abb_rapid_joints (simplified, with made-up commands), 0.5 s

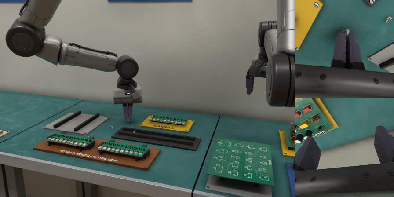R joints -31 4 -3 138 -1 -99 20, 215 -239 953, 13 -4 -99, 26 97 0, 94. L joints -5 44 -55 116 19 -76 86, 200 216 829, 0 0 -100, -45 89 0, 4. Torso joints 540. Base. Camera -724 -172 1186, 91 31 -28, 32 -95 0
T_ROB_R: MoveAbsJ [-31.2,4.3,-2.9,137.8,-0.6,-99.3,19.8], v10, fine, tool0;
T_ROB_R: g_MoveTo 94.0;
T_ROB_L: MoveAbsJ [-5.0,44.0,-55.1,115.7,19.4,-75.5,86.3], v10, fine, tool0;
T_ROB_L: g_MoveTo 3.8;
Set_torso [540.2];
Set_base [0.0,0.0,0.0];

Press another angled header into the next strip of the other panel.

T_ROB_L: MoveAbsJ [-3.7,44.0,-56.9,113.2,19.5,-73.5,80.9], v30, fine, tool0;
T_ROB_L: g_MoveTo 5.7;
